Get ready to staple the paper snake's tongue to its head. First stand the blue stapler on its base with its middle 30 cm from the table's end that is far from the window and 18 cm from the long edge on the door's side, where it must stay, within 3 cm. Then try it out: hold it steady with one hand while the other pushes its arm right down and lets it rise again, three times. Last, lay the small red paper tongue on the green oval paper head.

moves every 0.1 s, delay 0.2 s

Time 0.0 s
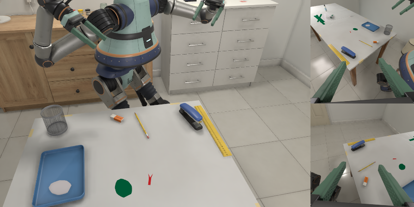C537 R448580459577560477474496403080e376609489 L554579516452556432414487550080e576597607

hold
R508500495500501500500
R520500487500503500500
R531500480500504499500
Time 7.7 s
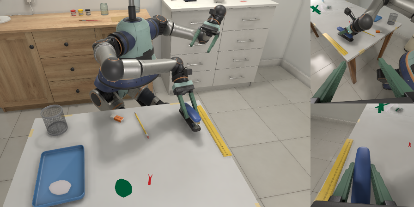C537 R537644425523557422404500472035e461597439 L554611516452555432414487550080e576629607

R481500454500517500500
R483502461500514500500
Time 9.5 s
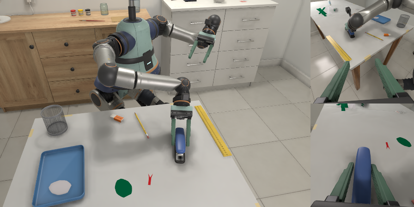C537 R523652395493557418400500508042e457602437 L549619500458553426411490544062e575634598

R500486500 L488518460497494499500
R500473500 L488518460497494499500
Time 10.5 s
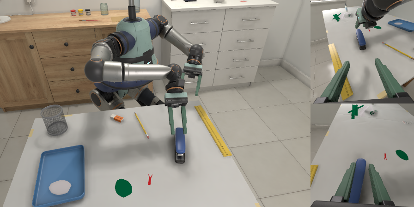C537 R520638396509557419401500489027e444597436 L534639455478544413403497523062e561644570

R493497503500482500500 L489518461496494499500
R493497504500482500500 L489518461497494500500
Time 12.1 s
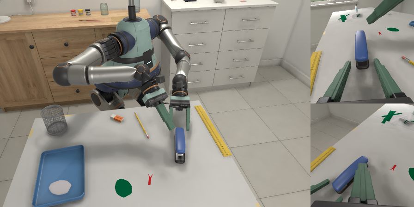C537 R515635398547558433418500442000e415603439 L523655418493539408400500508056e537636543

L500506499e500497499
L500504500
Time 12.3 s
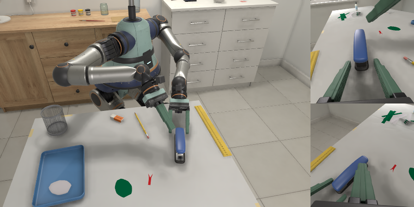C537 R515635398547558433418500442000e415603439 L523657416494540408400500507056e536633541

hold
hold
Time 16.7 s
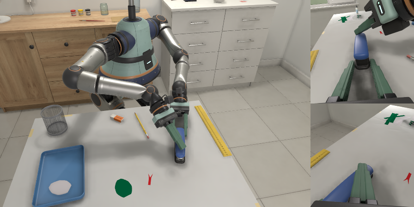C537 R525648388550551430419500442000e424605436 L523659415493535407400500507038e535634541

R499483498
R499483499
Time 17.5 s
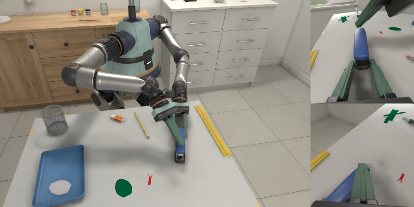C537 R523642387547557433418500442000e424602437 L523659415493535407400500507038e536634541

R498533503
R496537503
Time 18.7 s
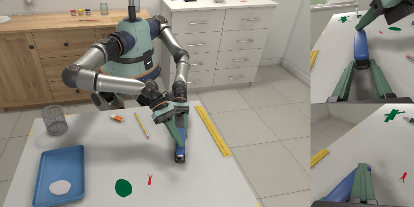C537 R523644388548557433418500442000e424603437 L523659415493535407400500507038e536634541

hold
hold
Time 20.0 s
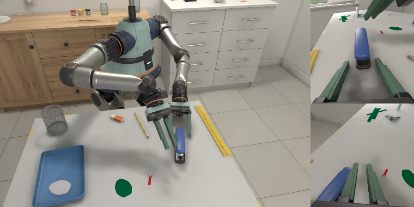C537 R513639381535557426409500458019e422602437 L524659415494536407400501507065e536634541

R474518484500515500500 L503476534501500500500
R476517486500514500500 L502472534504500499500
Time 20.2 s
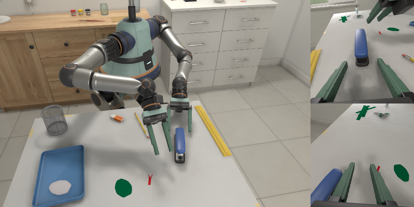C537 R506642376523557421404500472040e422603437 L523656421493536407400500507078e541636545

R480513488500512501500 L502469533507500499500
R489508493 L502468531508501499500e524477512
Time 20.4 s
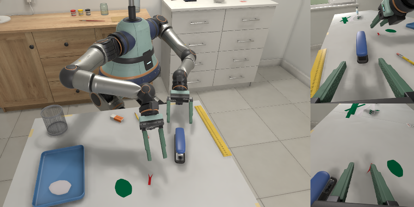C537 R500646373514557419402500483040e422604437 L524651428494537407400500507080e547638550

R496503498500502500500 L502469529507501500500e521474509
L501474524506500500500e515479507
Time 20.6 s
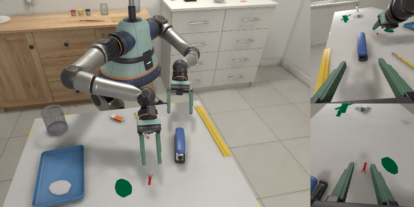C537 R496649370508557418400500490040e423605437 L525644435494542410400500507080e553636554

L500481518505500500500e509485504
L500489510503501500500
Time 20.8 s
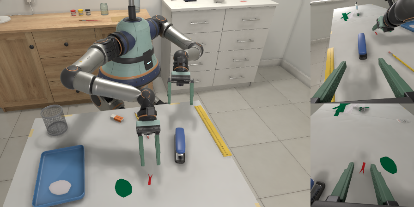C537 R496649370507557418400500491040e423605437 L525637441494547412400500507080e558630556

hold
hold
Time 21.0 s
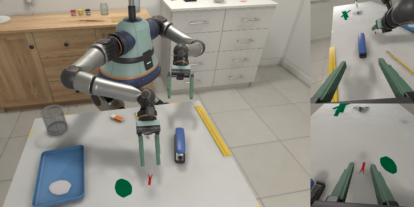C537 R496649370507557418400500491040e423605437 L525634445494549413400500507080e560627557

hold
hold
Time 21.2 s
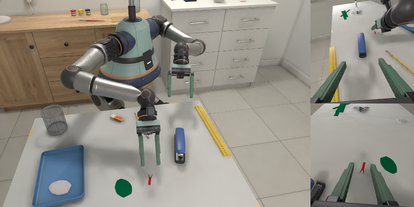C537 R496649370507557418400500491040e423605437 L525633445493550414400500508080e560626557

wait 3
R500507493500501500484
R500514486500503500500e511498498
R500516483500504500500
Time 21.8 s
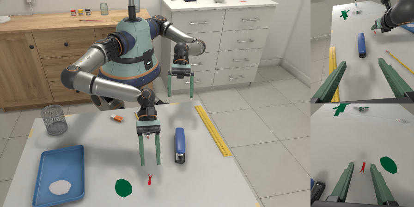C537 R496649370507557418400500491040e423605437 L525633445493550414400500508080e560626557

R500514485500503500500
R499513491
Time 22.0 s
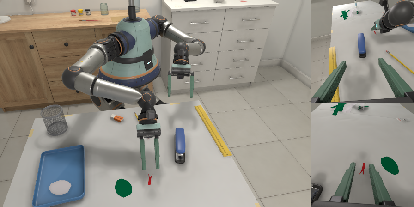C537 R496652367506557418400500493028e425605436 L525633445493550414400500508080e560626557

R500509497
R500507499
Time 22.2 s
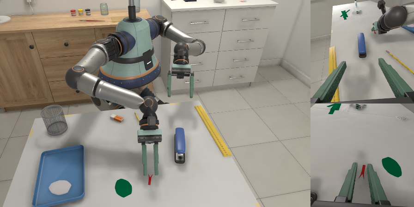C537 R496655364504557418400500495024e428605436 L525633445493550414400500508080e560626557

R500507500
R500505500
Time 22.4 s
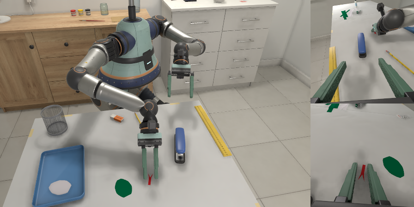C537 R496657363503558418400500496024e428605436 L525633445493550414400500508080e560626557

hold
hold
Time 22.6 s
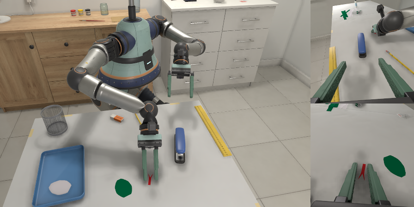C537 R496659363503557418400500496024e429606435 L525633445493550413400500508080e560626557

R499502500500500500476
R498502500
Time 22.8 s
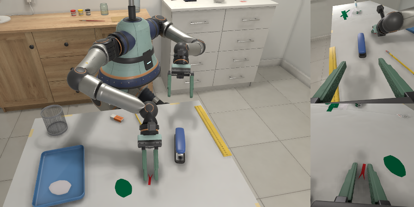C537 R496659363503557418400500496024e429606435 L525633445493550413400500508080e560626557

hold
hold
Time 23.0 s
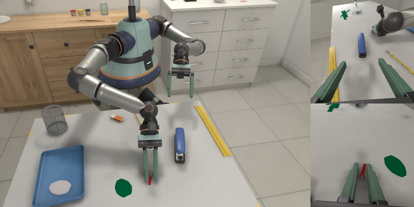C537 R496659363504557418400500495014e429606435 L525633445493550413400500508080e560626557

hold
hold
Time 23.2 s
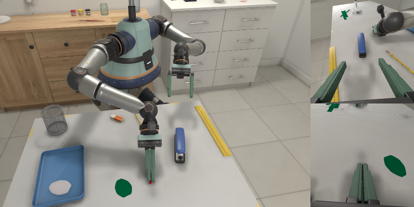C537 R496659363504557418400500495001e428606436 L525633445493550413400500508080e560626557

hold
hold
hold
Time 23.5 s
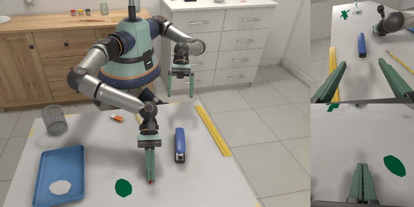C537 R496659363504557418400500495001e428606436 L525633445493550413400500508080e560626557

hold
hold
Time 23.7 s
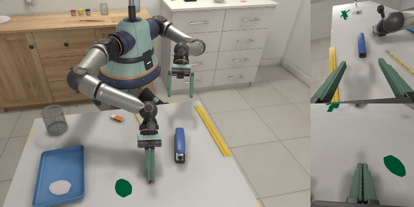C537 R496659363504557418400500495001e428606436 L525633445493550413400500508080e560626557

R495490498
R490479496
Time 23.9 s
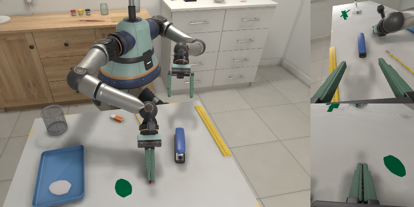C537 R496659363504557418400500495001e428606436 L525633445493550413400500508080e560626557

R480479492
R469487487
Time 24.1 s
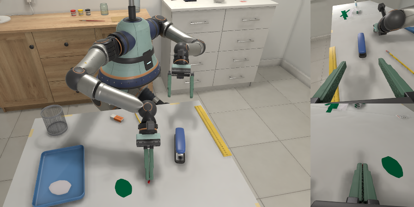C537 R494656362503557418400500496001e427606436 L525634445493550414400500508080e560626557

R464496485
R467501487
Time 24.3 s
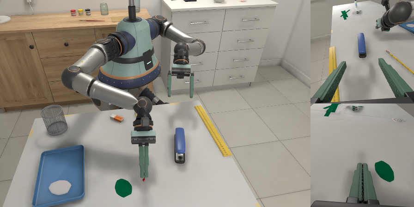C537 R489652360503557418400500496001e423605436 L525633445493550413400500508080e560626557

R476508491
R483513494
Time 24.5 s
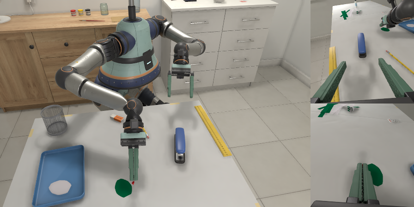C537 R481652357503557418400500496001e417606438 L525633445493550413400500508080e560626557

R491509496
hold
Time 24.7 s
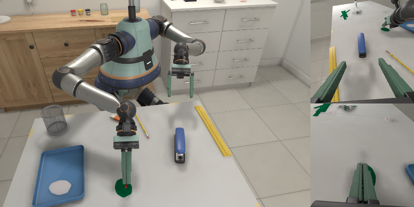C537 R476654355503557418400500496001e413607439 L525633445493550413400500508080e560626557

hold
hold
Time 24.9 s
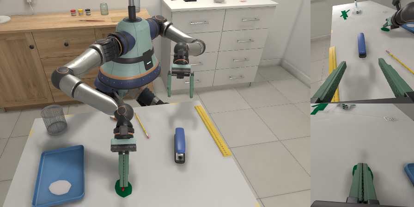C537 R475655355503557418400500496001e412608440 L525633445493550414400500508080e560626557

R500503500
R501505500
R500506500
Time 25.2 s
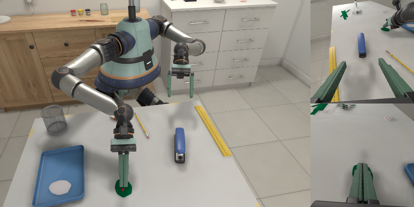C537 R475655355503557418400500496001e412608440 L525633445493550414400500508080e560626557

R500505500
R500503500
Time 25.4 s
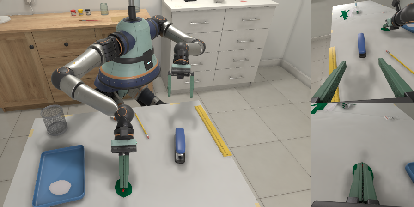C537 R475657355503557418400500496001e412608440 L525633445493550414400500508080e560626557

R500501500500500500525
hold
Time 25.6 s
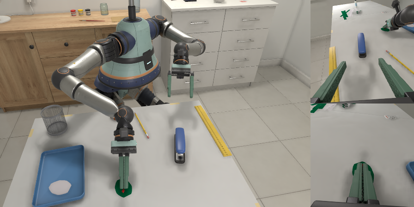C537 R475658355503557418400500496001e412608440 L525633445493550413400500508080e560626557

hold
hold
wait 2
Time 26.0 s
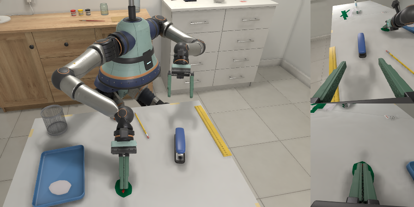C537 R475658355503557418400500496001e412608440 L525633445493550413400500508080e560626557

hold
hold
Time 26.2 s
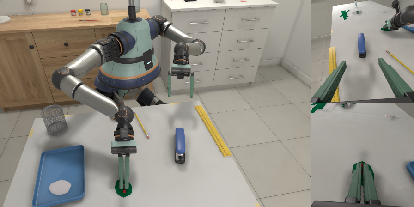C537 R475658355503557418400500496009e412608440 L525633445493550413400500508080e560626557

hold
hold
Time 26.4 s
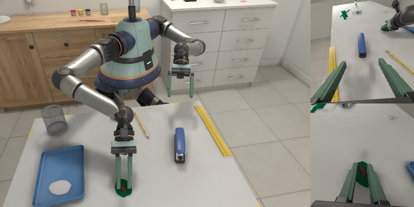C537 R475658355503557418400500496026e412608440 L525633445493550413400500508080e560626557

hold
hold
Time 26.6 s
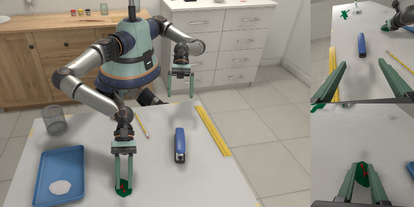C537 R475658355503557418400500496026e412608440 L525633445493550414400500508080e560626557

hold
R500489504500500500514
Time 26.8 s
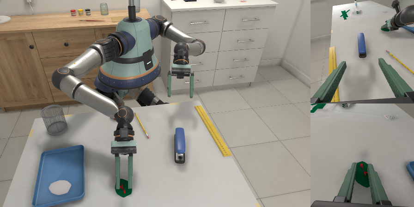C537 R475658355503557418400500496026e412608440 L525633445493550413400500508080e560626557

R502477508500500500540
R507467508500500500540
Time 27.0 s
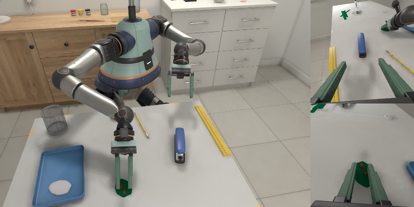C537 R475657355503557418400500496026e412608440 L525633445493550414400500508080e560626557

R512462507500500500540
R516458506500500500540e510489497
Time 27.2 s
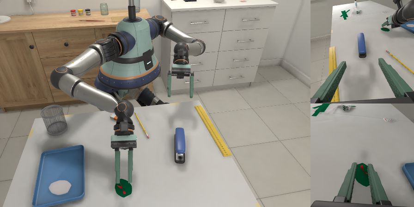C537 R475651357503557418400500496026e411608440 L525633445493550413400500508080e560626557

R518458506500500500540e514485496
R516464505500500500540e514488496
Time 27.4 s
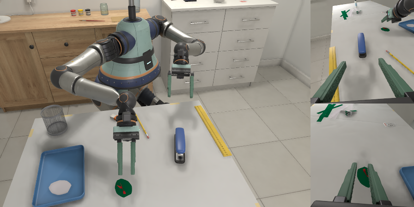C537 R478642358504557418400500496030e412606440 L525633445493550413400500508080e560626557

R512473503500500500536
R506486501
